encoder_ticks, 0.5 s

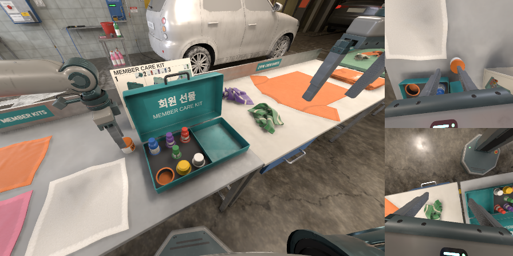R joints -4 121 27 113 -53 96 -147, 410 -439 1161, 0 0 -100, 0 100 0, 128. L joints 113 49 -107 123 104 -83 5, 496 234 954, -1 -1 -100, 91 41 -1, 53. Torso joints 621. Base. Head -7 45. Camera 135 -10 1349, 70 -9 -71, -12 -99 0
2005,3422,2354,3331,1445,3140,379,128,3333,2604,836,3442,3228,1105,2103,53,621,0,0,2048,1970,2557

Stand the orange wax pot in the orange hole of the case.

2006,3422,2354,3331,1445,3141,379,128,3314,2596,835,3383,3211,1100,2027,53,621,0,0,2048,1969,2557
